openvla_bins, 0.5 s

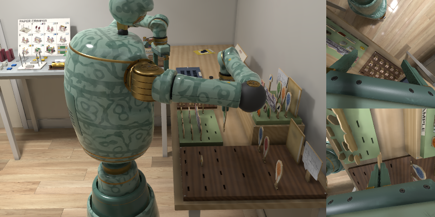R 254 -3 1267, 2 89 46, 100 -2 -1, 3. L -11 -196 1501, 2 88 47, -42 -42 81, 110. Base. Camera 748, -2 -88 -47

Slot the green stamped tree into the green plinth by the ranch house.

91 104 204 128 128 128 0 128 128 128 128 128 128 255 128 128 128
